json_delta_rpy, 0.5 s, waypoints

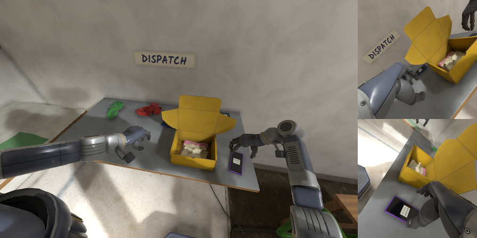R 539 -238 108, 0 0 -100, 24 97 0, 83, tips 15 -2 125, 21 95 127, 4 98 125, -12 97 122, -27 96 107. L 451 232 201, 29 -11 -95, -89 33 -31, 22, tips 15 -21 124, 15 -72 125, 6 -44 74, -10 -40 66, -21 -39 60. Base. Head 10 42. Camera 116 15 684, 73 13 -67, 17 -98 0

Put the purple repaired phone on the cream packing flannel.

{"right": {"position": {"x": 5.3, "y": -2.5, "z": -60.5}, "rotation": {"roll": 0.0, "pitch": 0.1, "yaw": 0.5}, "grip": 0.86, "thumb": {"thumb_x": 1.0, "thumb_y": 0.3, "thumb_z": 0.0}, "index": {"index_x": -0.1, "index_y": 4.5, "index_z": -2.1}, "middle": {"middle_x": 0.0, "middle_y": -3.8, "middle_z": 0.4}, "ring": {"ring_x": 0.0, "ring_y": -1.5, "ring_z": 0.0}, "little": {"little_x": -0.2, "little_y": 0.7, "little_z": -0.3}}, "left": {"position": {"x": 0.0, "y": -0.1, "z": 0.2}, "thumb": {"thumb_x": -0.2, "thumb_y": -0.5, "thumb_z": 0.0}, "index": {"index_x": -0.1, "index_y": 0.4, "index_z": -0.1}, "middle": {"middle_x": -0.2, "middle_y": -0.1, "middle_z": -0.2}, "ring": {"ring_x": -0.1, "ring_y": 0.0, "ring_z": -0.2}, "little": {"little_x": -0.1, "little_y": -0.5, "little_z": -0.4}}, "base": {"forward": 0.1, "left": 0.2, "turn_left": 0.0}}
